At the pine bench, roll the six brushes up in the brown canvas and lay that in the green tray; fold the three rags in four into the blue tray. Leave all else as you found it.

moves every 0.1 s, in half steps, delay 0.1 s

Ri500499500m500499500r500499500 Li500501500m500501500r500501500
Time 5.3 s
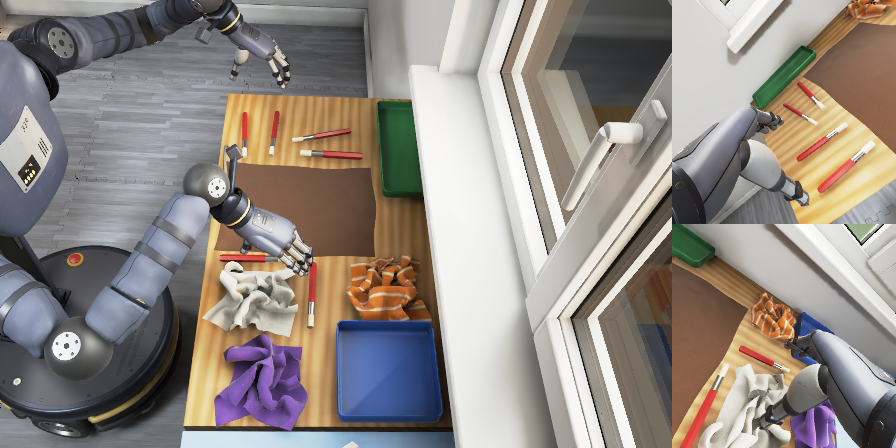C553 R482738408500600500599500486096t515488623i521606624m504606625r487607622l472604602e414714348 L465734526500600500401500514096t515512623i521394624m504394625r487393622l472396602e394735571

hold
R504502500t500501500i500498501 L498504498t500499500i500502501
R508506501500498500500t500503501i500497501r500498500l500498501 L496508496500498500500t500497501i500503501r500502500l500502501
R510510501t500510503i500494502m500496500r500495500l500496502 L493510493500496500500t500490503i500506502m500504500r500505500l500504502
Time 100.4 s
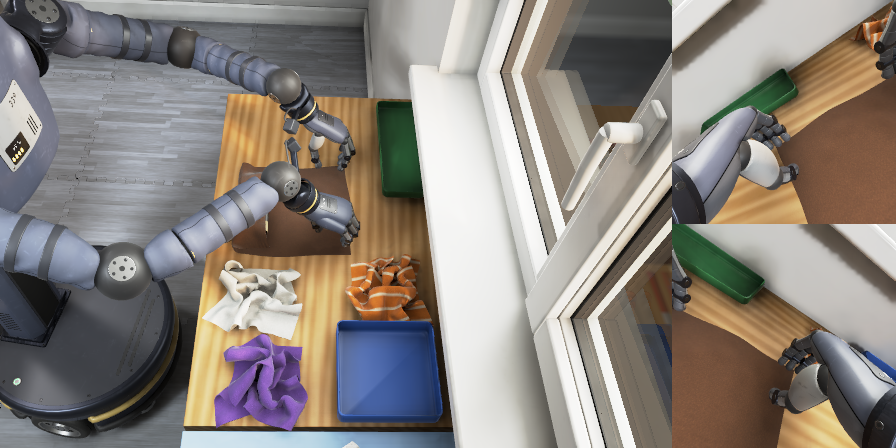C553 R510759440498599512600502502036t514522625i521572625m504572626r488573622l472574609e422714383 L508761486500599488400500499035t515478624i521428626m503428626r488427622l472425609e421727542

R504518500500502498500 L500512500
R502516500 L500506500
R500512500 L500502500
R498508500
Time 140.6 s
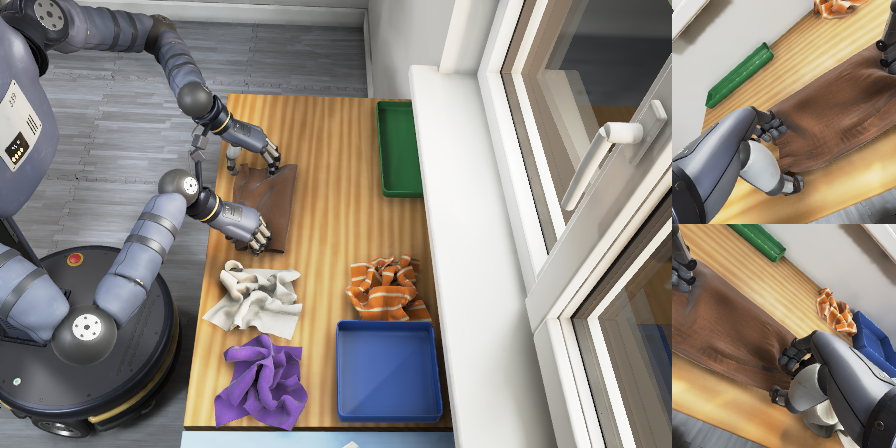C553 R464766436502600505600498501035t515523624i521573625m504573625r487568622l473570609e412720356 L463766484503600495400502498069t515495624i521411625m504411626r487411622l473413610e403732558

Rt500499500m500499500r500499500
hold
L498498500501500506500m500502500
L500492500501500510500t500501500i500499500m500501500r500499500l499496499
L502486500501500512500
Rt500499500 L502480502502500514500m500498500r500498500l499496499
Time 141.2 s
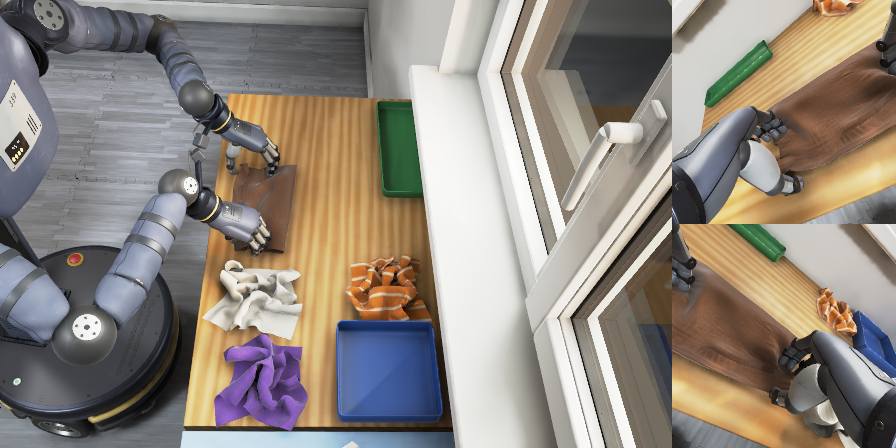C553 R464767436501600505600499501035t515522624i521573625m504572625r487567622l473569609e412720356 L463765484499600495400499498068t515495624i521411625m504413626r487411622l473412610e404731558

L500478502500500516500t500501500i500499500l500498499
L500480500500500516500t500499500i500501500m500499500r500501500l501500500
L500484500502502516500r500501500
L502490502502502518500t500498500r500504500l500501500
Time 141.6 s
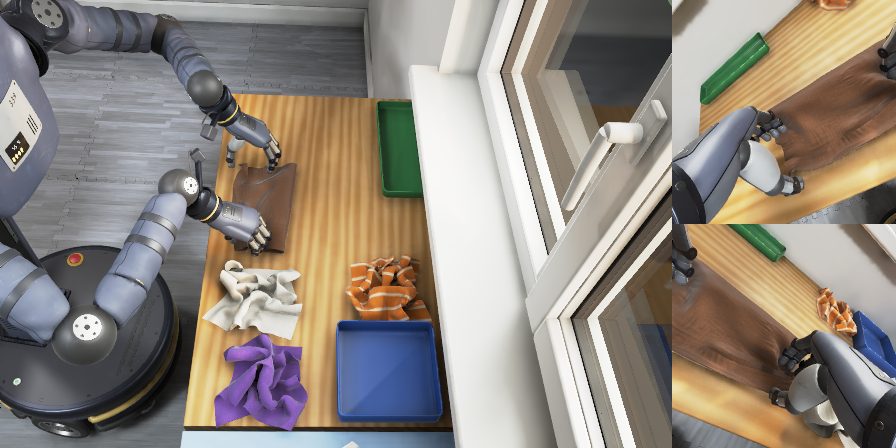C553 R464767436501600505600499501036t515522624i521573625m504572625r487567622l473569609e412720356 L463761484488599496401488498070t515496624i521410625m504411626r487410622l473410609e408730556

L502496502502500520500t500490500i500504500m500503499
L500498500500500520500t500495500i500505500m500505500r500504500l499504500
L500500500500500520500m500505500r500503500
L502500502502500518500t500493500i500504500r500505500l500505500
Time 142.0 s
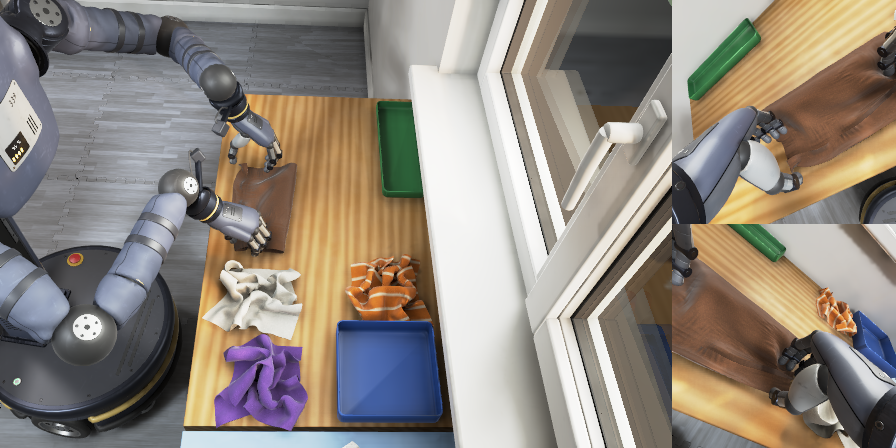C553 R464767436501600505600499501036t515522624i521573625m504572625r487567622l473569609e412720356 L462760485473596497404473499060t515489624i521414625m504414625r487414622l473412609e412729553

L502500500502500518500t500499500i500502500r500501500l500502500
L500500500500500520500t500496500i500505500m500505500r500505500l500505500
L500500502500500520500i500505500m500505500r500505500
L500500502502502520500t500496500i500505500m500505500l500505500e517490488
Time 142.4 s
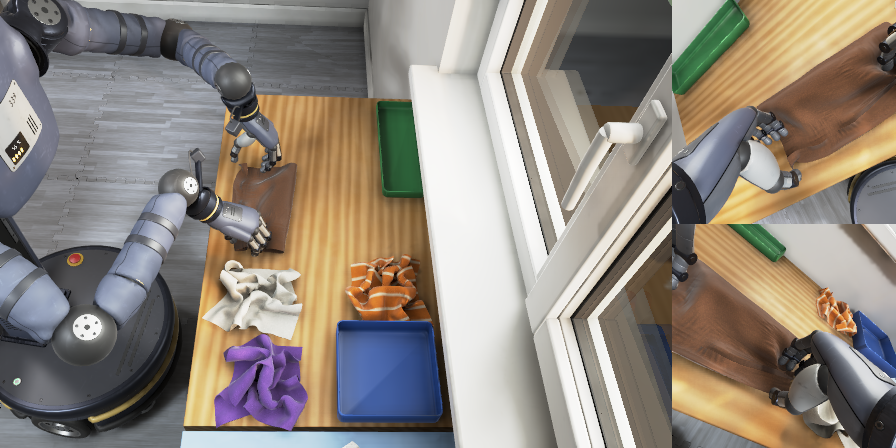C553 R464767436501600505600499501036t515522624i521573625m504572625r487567622l473569609e412720356 L462760485459591498409459498054t515486624i521418625m504417626r487417622l472417609e415728550

L500500500502502518500t500496500i500504500m500505500r500505500e519480494
L500500500500500518500t500492499i500505499m500503499r500506500l500505500e520472498
L500500502500500520500t499500500i500502500m500502500r500502500l500502500e518472498
L500502502500500518500t500497500i500504500m500505500r500504500l500504500
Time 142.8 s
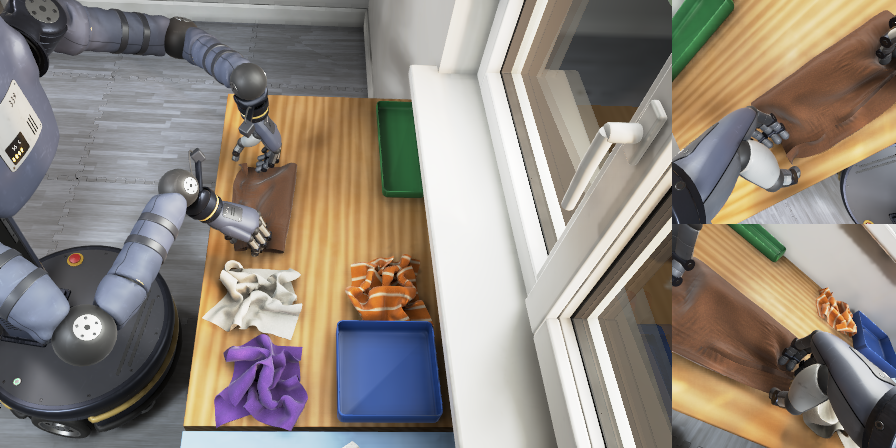C553 R464766436501600505600499501036t515522624i521573625m504571625r487567622l473569609e412720356 L462759485446584499416446499042t515481624i521425625m504424625r488424622l472422609e419724548

L500506500502500514500t500495500m500502500e511492493
L500510500501500510500t501484497i500508499m500504499r500504500l500503500
L500512500t500498500i500502500m500503500
L500514500500500502500t500495499i500504499m500504499r500502500l500502500
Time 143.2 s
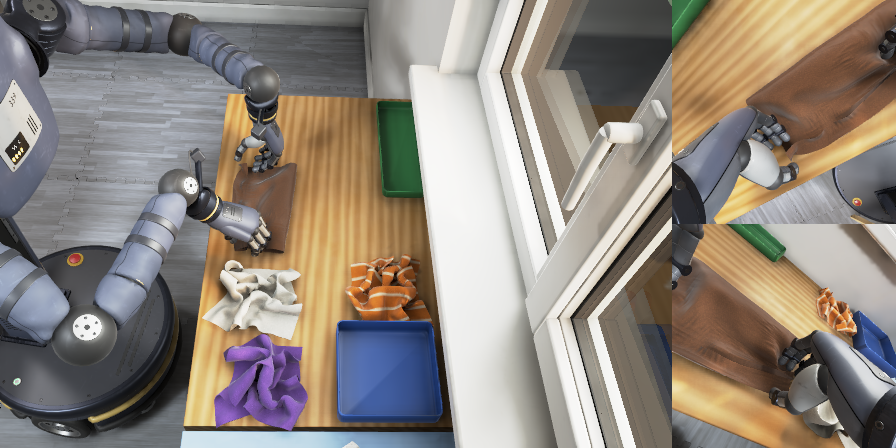C553 R464767436501600505600498501036t515522624i521573625m504571625r487567622l473569609e412720356 L461760485437578499422437498031t515474624i521430625m504427625r488428622l472426609e422722547

L500512500500500504500t499505502i500499501m500501501
L498510500t500501500r500505500l500505500
L496508500t501491498i500505499m500502500l500505500
L496506500t500497500i500505500m500505500r500504500l500505500
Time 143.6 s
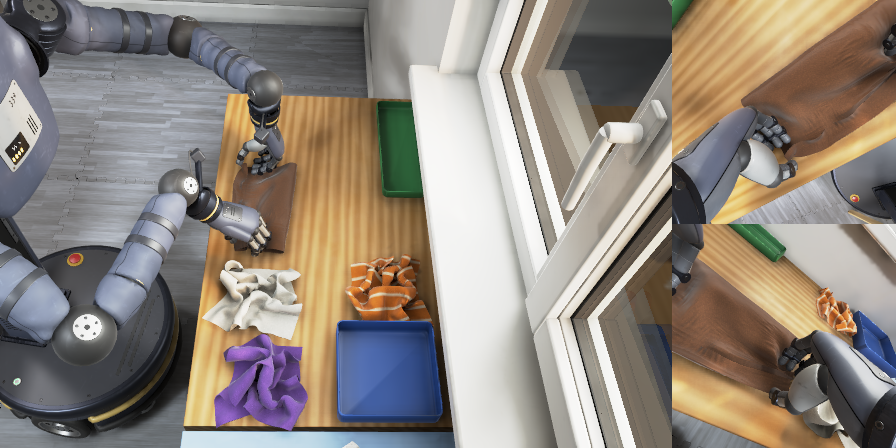C553 R464767436501600505600499501036t515522624i521573625m504571625r487567622l473569609e412720356 L461763485435576499424435498028t515473624i521431625m504430625r488431622l472429609e422723546

L496506500t500499501m500505500
L496504500t500498500i500502500m500501500r500503500l500503500
L494504501t500502501i500501500m500501500
L494504501t500498500i500505500m500504500r500505500l501505500
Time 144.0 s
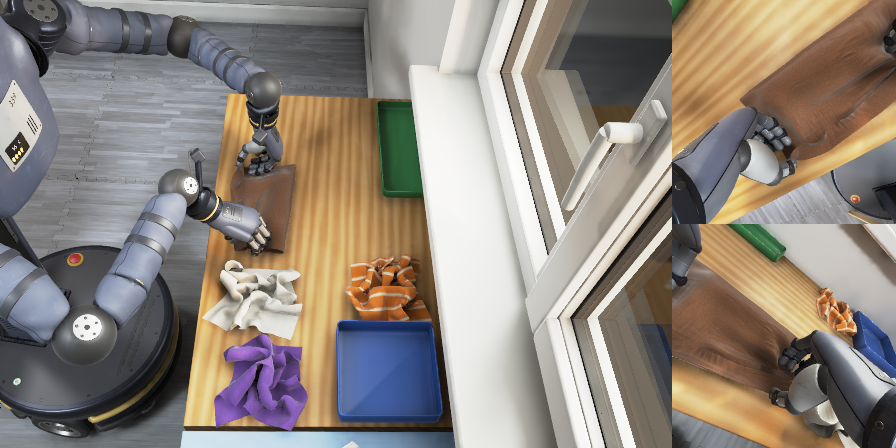C553 R464767436501600505600499501036t515522624i521573625m504571625r487567622l473569609e412720356 L460764485436576499424436498018t515469624i521436625m504436625r488435622l472434609e421723546

L496504500t500498501i500504501m500503501
L496504498t500496500i500504500m500503501
Lt500497499i500503499m500500501r500504500l500503500
Lt501483494i500510496m500504498r500506500l500506500
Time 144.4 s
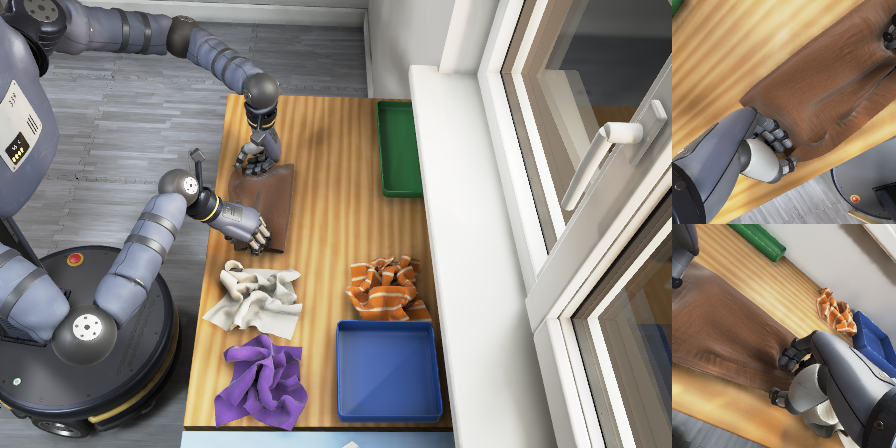C553 R464767436501600505600499501036t515522624i521573625m504571625r487567622l473569609e412720356 L459764485436577499424436498012t515467624i521440626m504441625r488440622l473439609e420723547

Lt503473489i499515494m500507497
Lt503476489
L500500500t502485493
Lt502489495i500510497r500502500l500501500
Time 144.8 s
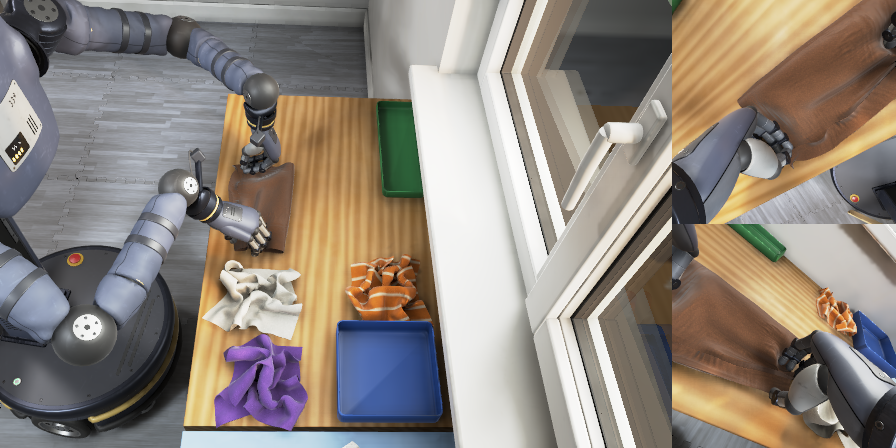C553 R464767436501600505600499501036t515522624i521573625m504571625r487567622l473569609e412720356 L459765485435576499424435498000t515453620i520446624m504447623r488446622l473444609e420724547

Lt502492497i501509497m500501500l500501500
Lt500511504i501497501m500496502r500496500l500495500
hold
Li500497501
R500500500 Lt500501502i500501501m500501501r500504500l500503500
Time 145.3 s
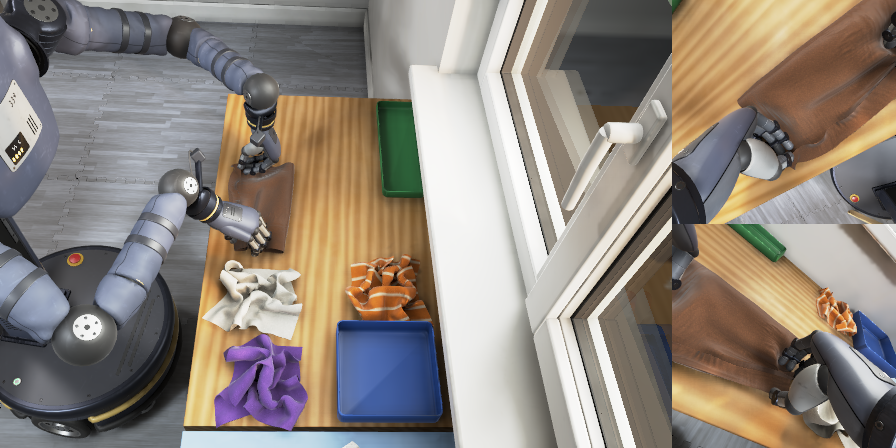C553 R464767436501600505600499501036t515522624i521573625m504571625r487567622l473569609e412720356 L459765485435576499424435498004t515462623i521443625m504443625r488443622l473441609e420724547

Lt500496501i500504501m500504501r500506500
Li500505500l500505500
Lt500494500i500507499m500505500r500506499l500505500
Lt500494500i500507499m500506500l500505500
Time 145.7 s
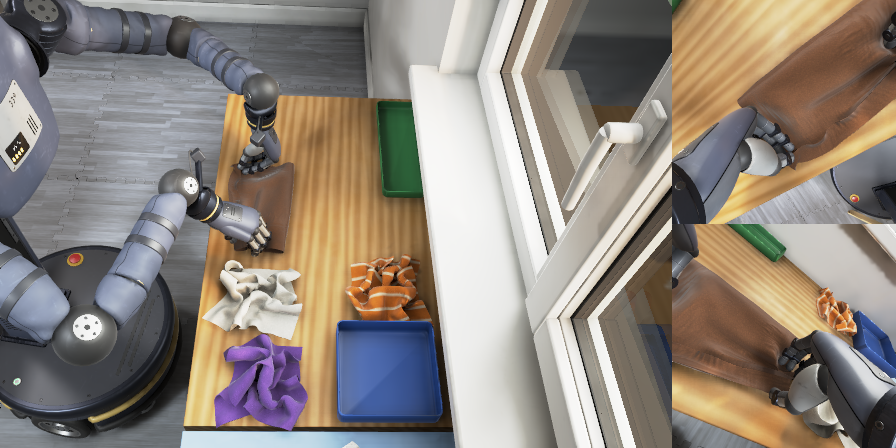C553 R464766436501600505600499501036t515522624i521573625m504571625r487567622l473569609e412720356 L459765485435576499424435498000t515460625i521447626m504447626r488449622l472445609e420724547

Lt500494500i500506499m500506500r500504500l500505500
Lt501494498m500502499
Lt503475490i498514494m501507496
Lt505462481i497521490m501511494
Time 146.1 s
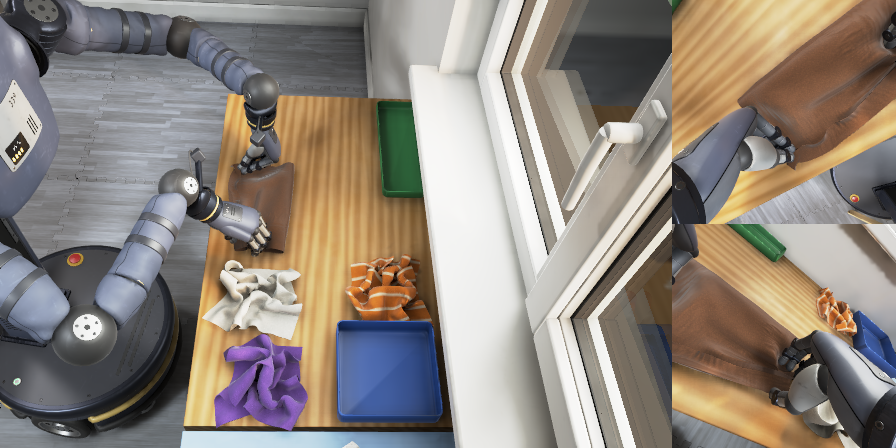C553 R464766436501600505600499501036t515522624i521573625m504571625r487567622l473569609e412720356 L459764485435576499424435498000t514458626i522449626m504451626r487453622l472450609e420724547

Lt506458477i497524488m501513494
Lm501512493
hold
hold
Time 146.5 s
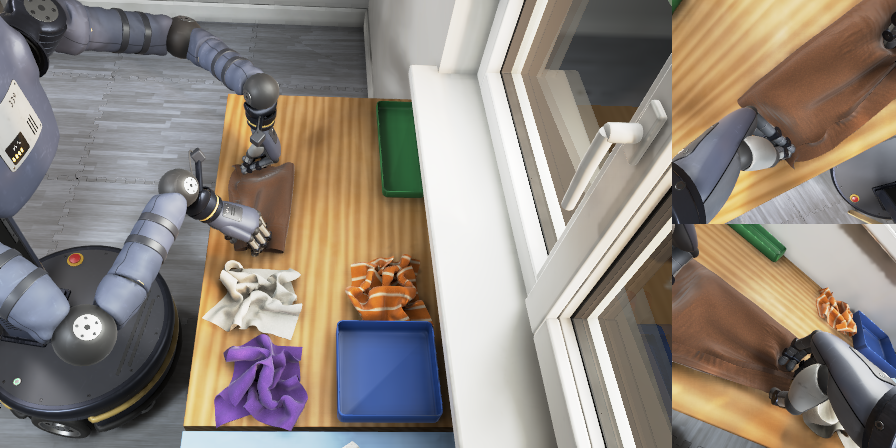C553 R464766436501600505600499501036t515522624i521573625m504571625r487567622l473569609e412720356 L459765485435576499424435498000t514452624i522450626m505451626r487453622l472451609e420724547

Lm500513493
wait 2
R500496500t500499500i500501500m500501500r500501500l500501500 L500498500t506466481i496523489m500512493r500499500
R500492500t500498500m500502500r500504500l500504500 L500496500500500498500t504478489i497515493m500508495r500498500l500499500
R500488500t500490501i500510501m500511501r500512500l500515501 L500490500499500494500t502502499i499500499m499496499r500491500l500492500
R500484500500500502500t500495500i500504500m500505500r500509500l500510500 L502488500499500492500t500506500i497499500m498499499r500496500l500496500
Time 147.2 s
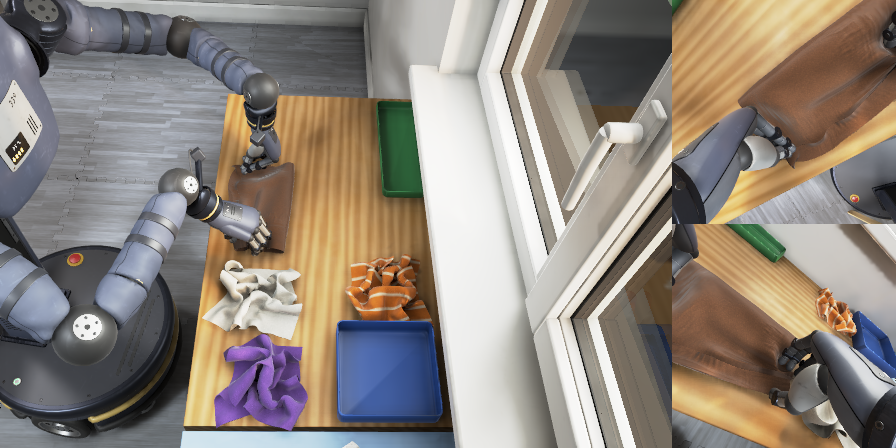C553 R464766436501600505600499501037t515521624i521574625m504572625r487569622l473570609e412720356 L459764485436577499423436499000t515452624i524450626m507450626r488453622l472451609e420723547

R500484500t500489500i500510500m500511500r500513500l500513499 L502488500499500492500t500516501i496490500m499491500r500492500l500489500
R502488500t500498500i500501500m500502500r500504500l500504499 L502488500501500492500t501510501i498495500m500497499r500497500l500497500
R504492500500498502500t500492500i500508500m500508500r500509500l500507499 L504490500500500486500t502514502i499488501m500492499r500492499l500492500
R506494499t500498500i500502500m500502500r500503500l500502500 L506492497498500480500t500504501i499495501m500497500r500496500l500497500
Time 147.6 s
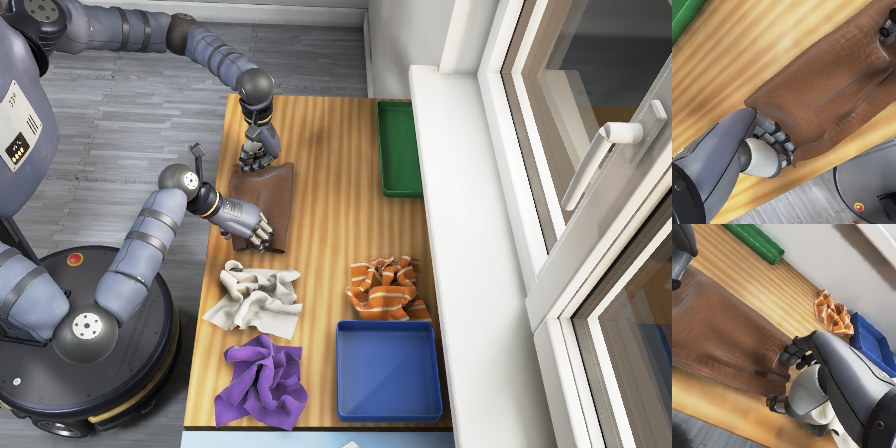C553 R464763436500600505600500501057t515511624i521583626m504583625r487582622l472585609e413719356 L460762485441581499419441499002t515461624i522445625m504443626r487444622l472441609e420723548

Rm500502500 L506494497497500476500t500508501i500493500m500492501r500491500l500492500
R504498502500502502500t500503500i500497500m500497500r500497499l500497500 L508496499499498472500t500503500i500498499m500497500r500496500l501496500
R506498501t501508500m500498500 L508498499499498470500t500506500i500494500m500494500r500493500l501493500
R506496499t500503500i500497500m500497500 L508498497497498470500t500502500i500498500m500498500r500498500l500498500
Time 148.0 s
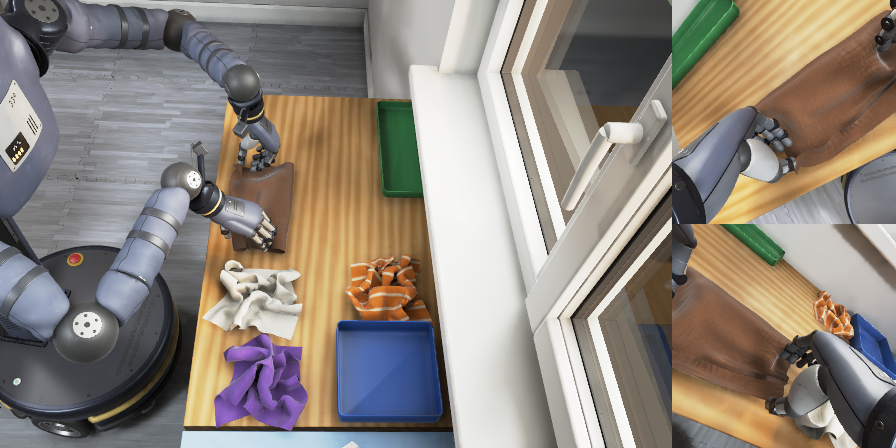C553 R465762436499600505600501501060t515509624i521584626m504584625r487585622l472587609e413718357 L462761485456590498410456499017t515469625i521437626m504437625r487436621l472435609e417722552

R504496500t500506500i500497500r500497500l500497500 L508498497497498470500t500506500i500495500m500494500r500495500l500495500
R504498500500500502500t501515498i500491499m500495499r500495500l500495500 L508496497499500470500t500503500i500498500m500498500r500498500l500498500
R504498500t500503500i500495500m500495500 L506498499499500470500t500506500i500495500m500495500r500495500l500495500
R504498500t500505499i500496500m500497500r500494500l500495500 L506498499497500472500t500503500i500497500m500498500r500498500l500498500
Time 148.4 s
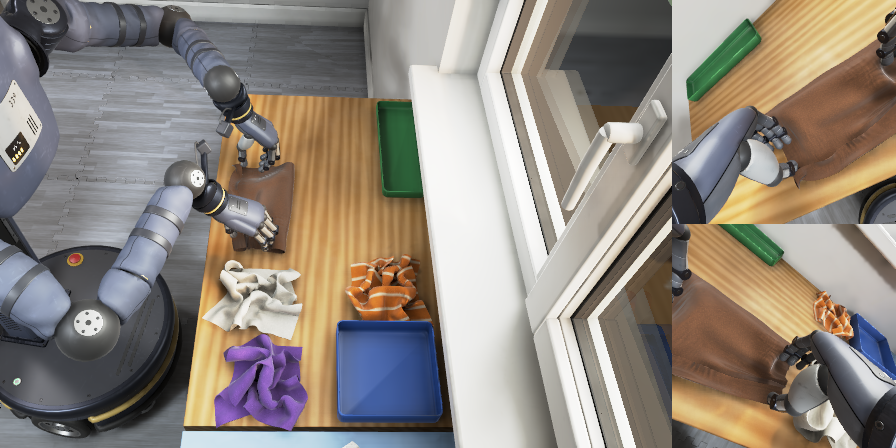C553 R466761436498600505600502501047t515518624i521579625m504581625r487580621l472582609e414717357 L465760484478598496402478498027t515474625i521433626m504432625r487432621l473430609e413723556

R504498500t501514497i500491499m500494500 L506498497498500478500t500504500i500496500m500496500r500496500l500496500
R506496499500500502500t500501500i500496500m500496500r500495500l500495500 L504498498498500486500r500498500l500498500
R506496499i500498500m500496500 L500500498499500492500
R504498500t499497501i500500501m500500501r500496500l500496500
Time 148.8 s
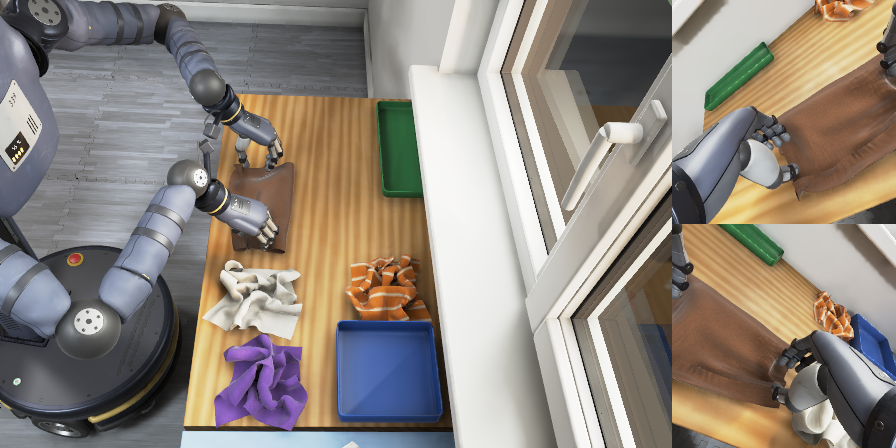C553 R467761436497600505600503501028t516530623i521570625m504574625r487574621l472577609e414717358 L467760484495600495400495499035t515478625i521429626m504429625r487428621l472426609e410724559

R502498500t500509499i500495500m500499500
R502498500500500502500t500500501i500499500
R502498500t501507499i500495499m500495499
Rt500494501i500502500m500497500
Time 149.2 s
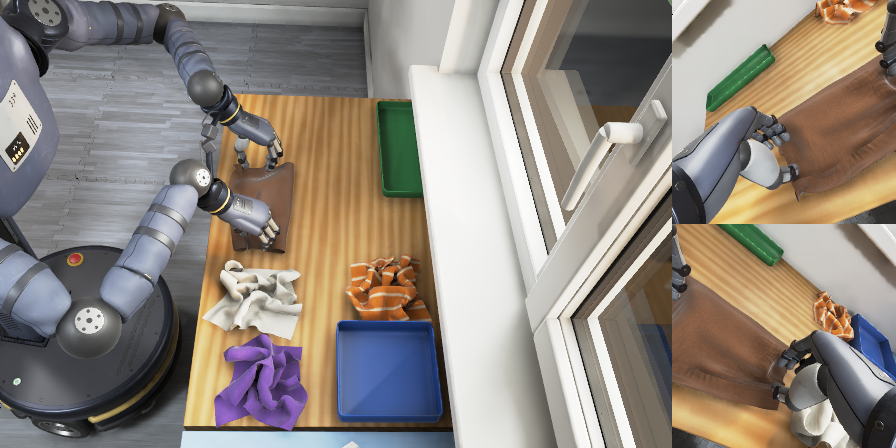C553 R468760436496600506600504501026t515529623i521568625m504573625r487571621l472573609e414717358 L467760484496600495400496499036t515478625i521428626m504428625r487428621l472426609e409724559

hold
hold
R500502500500500498500 L500502500t500501500i500499500m500499500r500499500l500498500
R500506500500498496500i500499500m500499500l500499500 L498504500t500503500i500497500m500497500r500497500l500497500
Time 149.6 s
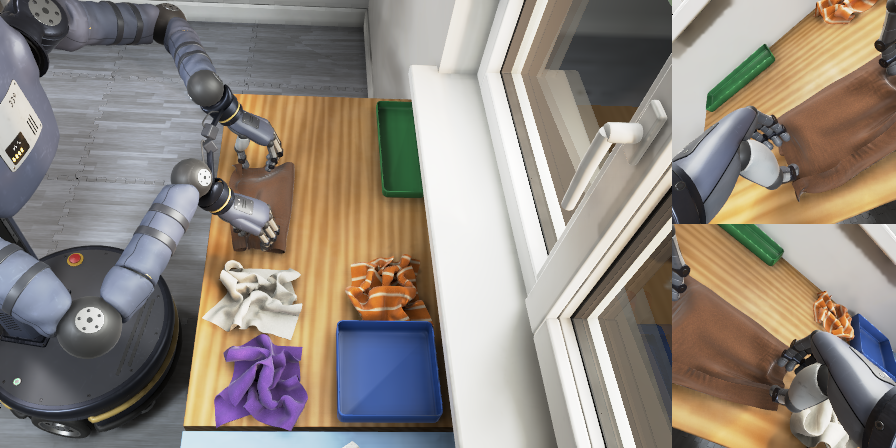C553 R468760436496600506600504501031t515524624i521570625m504570625r487570621l472573609e414716358 L467760484496600495400496499036t515478625i521428626m504428625r487428621l472426609e409724559

R500510500500498496500i500499500 L496506500500500498500t501504500i500496500m500496500r500496500l500496500
R500512500499500494500t500501500i500499500m500501500r500499500 L494508501502500496500
R498512500m500499500 L492508501t500504500i500496500m500496500r500496500l500496500
R498512500500500496500 L492508501500500496500
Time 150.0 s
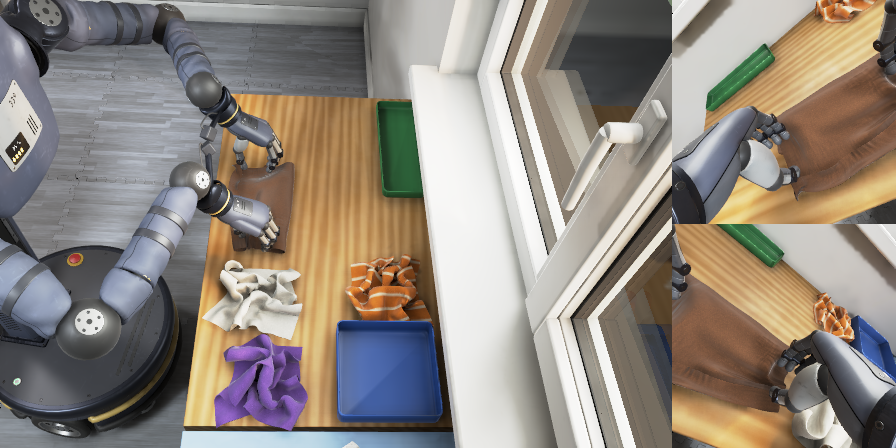C553 R468762436499600505600501502031t515524624i521569625m504570625r487570621l472572609e414718358 L466761484498600495400498499043t515482625i521424626m504424625r487424622l472422609e408725559

R500512500m500499500 L494510501t500504500i500497500m500497500r500496500l500496500
R500510500 L496510500500500498500l500498500
R500510500 L498510498
R500510500500500498500 L500510500
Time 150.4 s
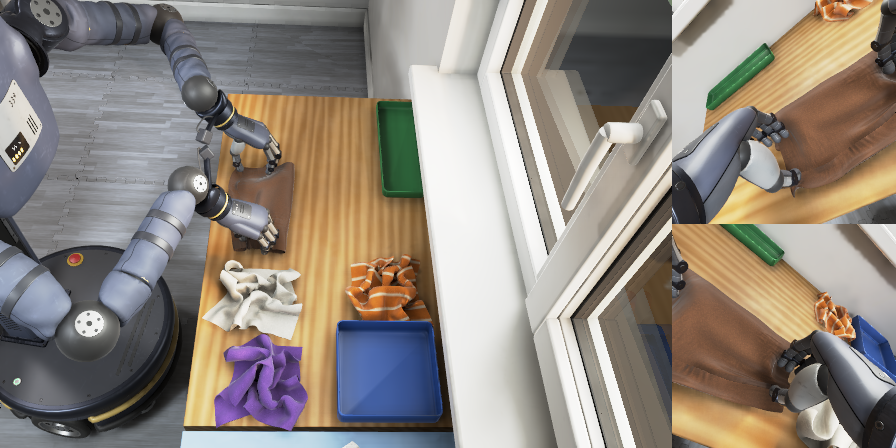C553 R468765436501600505600499502029t515525624i521569625m504569625r487570621l472572609e413719358 L465763484500600495400500499050t515486625i521421626m504421625r487420621l472418609e407725560

R500508500 L500510500
R498506500 L500510500500500498500
L500510500
R500504498 L500508500
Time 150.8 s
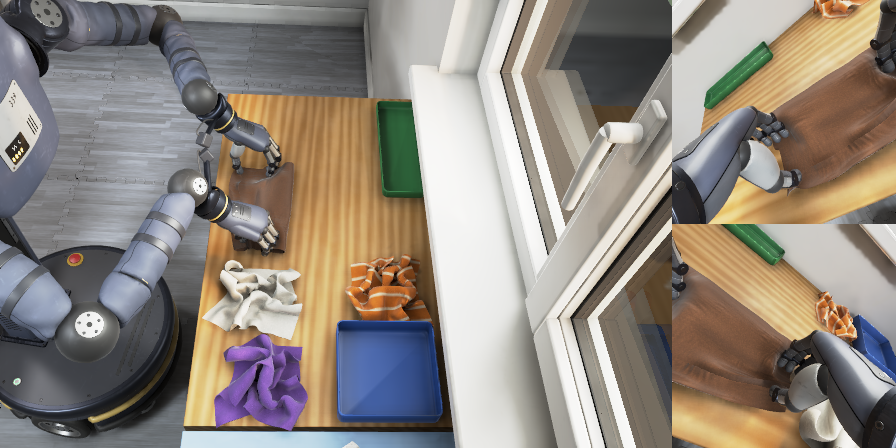C553 R468766436502600505600498502029t515525624i521569625m504569625r487570621l472572609e413720358 L465766484500600495400500499051t515486625i521421626m504421625r487419621l472418609e406726560

hold
Rt500497500i500503500m500503500r500503500l501502500 Lt500501500i500497500m500497500r500498500l500498500
R498502500t499496500i500504500 L498504500t500502499
R496502500t499494500i500506500m500504500r500504500l500504500 L496504500t500503499i500495499m500495500r500497500l500497500
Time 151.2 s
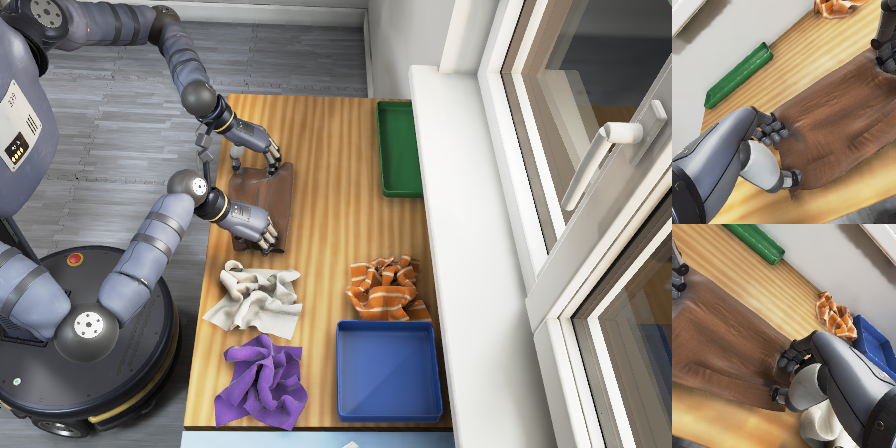C553 R468766436502600505600498502030t515525624i521569625m504570625r487570621l472572609e412720358 L465766484501600495400501499051t515487625i521421626m504421625r487419621l472417609e406726560

R496502498t499494500i500506500m500503500r500503500 L496504500t500504499i500495499m500496500
R494502499t500493500i500507500m500504500r500504500l500504500 L496504500t500504500i500494499m500494500r500497500l501497500
R494502501t500493500i500507500m500504500r500504500l500504500 L496504500i500495500
R496502500t500493500i500507500m500505500r500504500l500505500e502494498 L496504500t500503501i499494501m500494501r500497500l500497500
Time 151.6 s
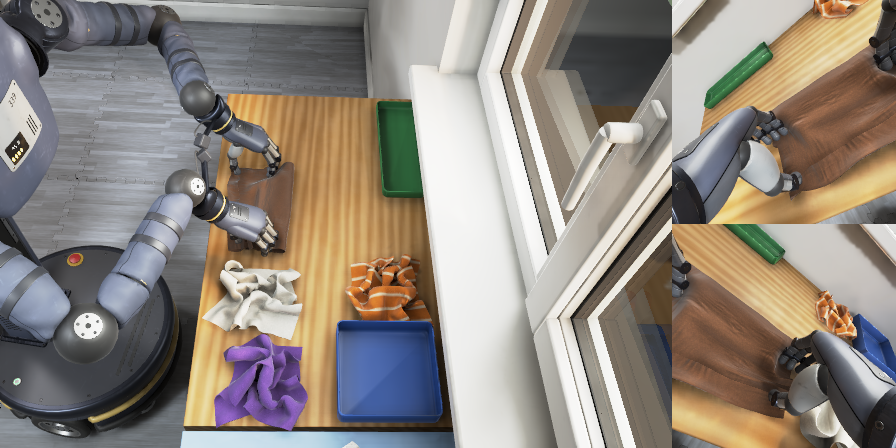C553 R467766436502600505600498502042t515518624i521576625m504574625r487575621l472577609e412720357 L464766484501600495400501499060t515490624i521416625m504416625r487416621l472414609e405727560

R496502500t500493499i500506500r500504500 L496504500m500495501
R496502498t500493499i500507500m500505500r500505500l500505500 L496504500t500503500i500495500m500494500r500497500l500497499
R494502499500500502500t501494500 L496504500m500495501
R494502501t500497500i500507500m500505500r500505500l500504500 L496504500t500503500i500495500m500495501r500496500l500497499
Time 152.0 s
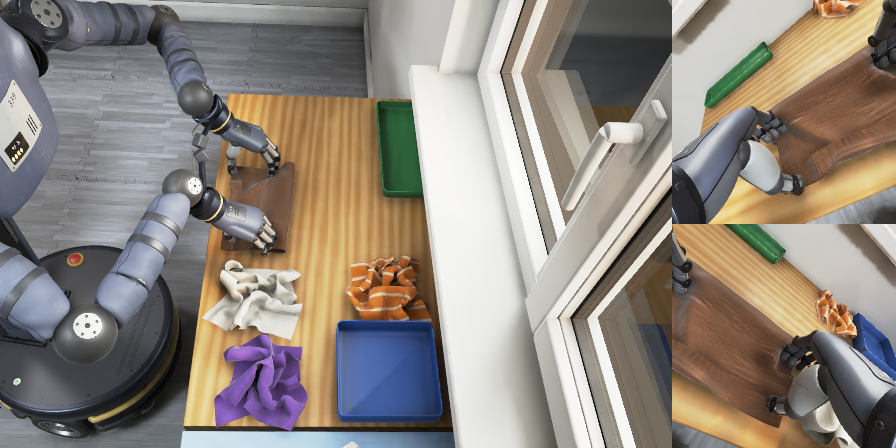C553 R466766436502600505600498502056t515510624i521583625m504580625r487580621l472582609e412720357 L463766484501600495400501499068t515493624i520411625m504411625r487413621l472410609e405727561

R496502500t500501501m500504501l500503500 L496504500t500503500
R496502500t500500501i500506500m500506500r500505500l501503500 L496504500t501505500i500496500m500495500r500496500l500498499
R496502500m500506500l500503500 L496504500t501505500
R496502500t500496500i500505500m500507500r500504500l501502500 Lt501507500i500497500m500495500r500497500l500497499
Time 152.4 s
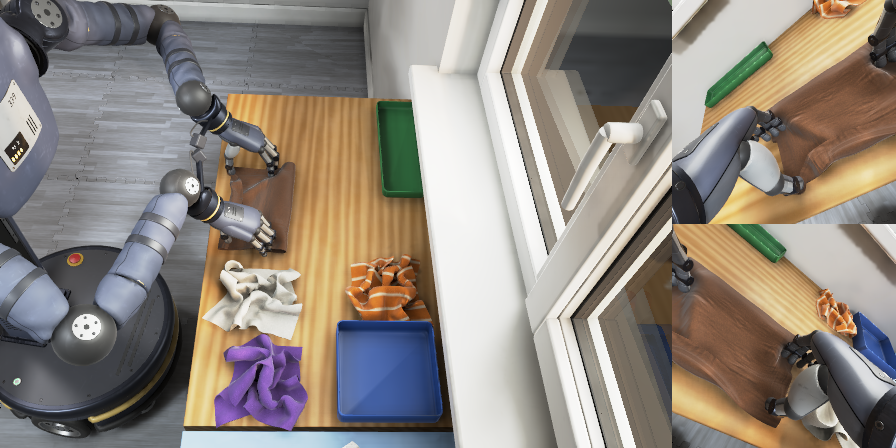C553 R464766436501600505600499502064t515508624i521589625m504585625r487585621l472587609e412720356 L462766484502600495400501499074t515496624i521406625m504407625r487409622l472408608e405727561

R496502500m500506500l500503499 L498504500t500503500
R494502501t500493500i500505500m500507500r500504500l500504498 L496504500t500502500i501498500m500495500r500497500l499494498
R494502501t500494500 L496504500
R496502498t500493500i501504500m500506500r500505500l499506498 L496504500t500502500i501498499m499495500r500497500l500497499
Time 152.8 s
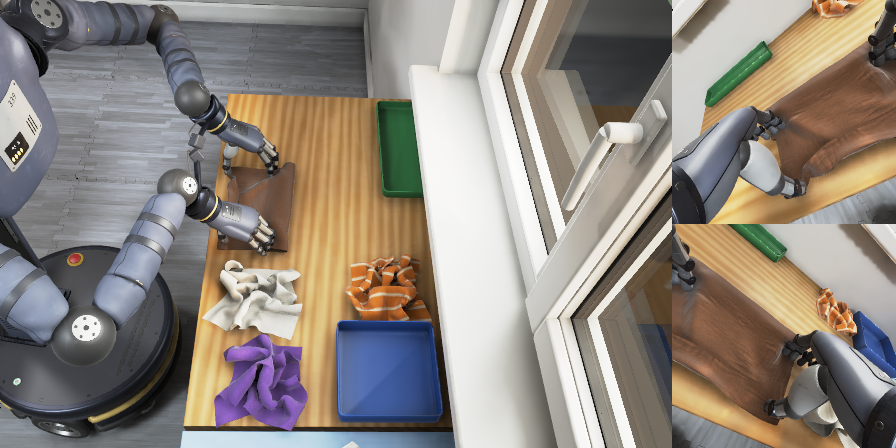C553 R463766436501600505600499502074t515505624i521594625m504592625r487589621l473590609e412720356 L461766484501600495400501499084t515501624i521403625m504403625r487406622l472405607e404727561

R496502498t500495499 L496504500
R496502500t500496500i500504500m500506500r500505500l499507497 Lt500503500i500497500m499495500r500497500l500497499
R496502500t500498500i500503500 L496504500m500497500
R496502500t500497500i500504499m500506500r500505500l500504498 Lt500503500i500497500m500496500r500496500l500498499
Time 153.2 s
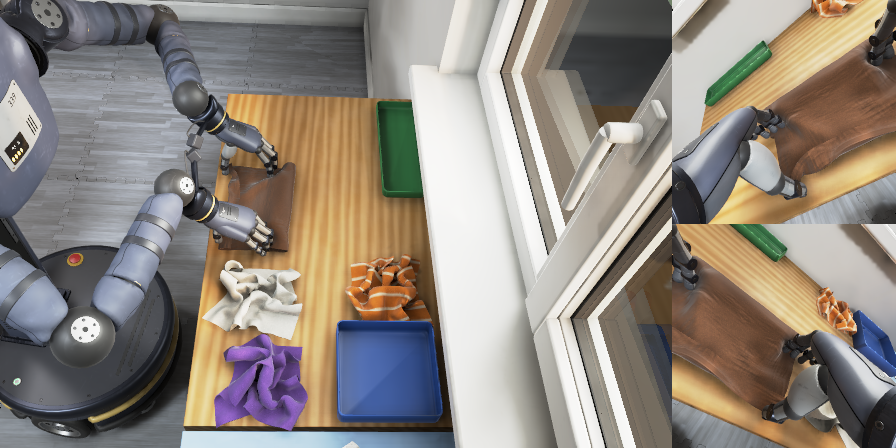C553 R462766436501600505600499502086t515497624i521598625m504598625r487595621l472595607e411721356 L461766484501600495400501499089t515504624i522400625m504399625r487403622l472402606e404727561

R496502500i500502500 L496502500i500498500
R496502498t500496500i500504500m500505500r500505500l500506497 L496502500t500503500i500497500m500497501r500497500l500496498e502494502
R494502499 L496502500i500499500
Rt500496499i500503499m500505500r500504500l500506497 Lt500503500i500499500m500497501r501497500l500497498
